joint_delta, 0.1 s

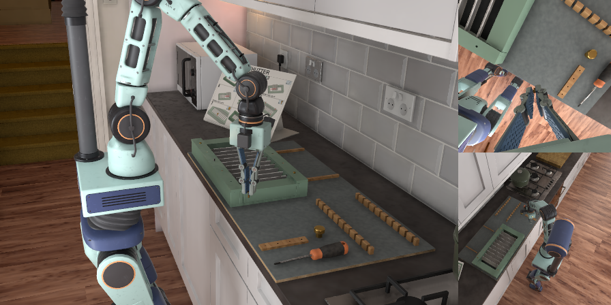R joints 2 8 -34 129 6 44 -87, 316 -195 134, 0 0 -100, 72 -69 0, 7. Torso joints 423. Base. Camera -135 -1335 712, 30 88 -36, 95 -32 1

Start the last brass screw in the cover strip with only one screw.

R489476537523481496381493 B500500500
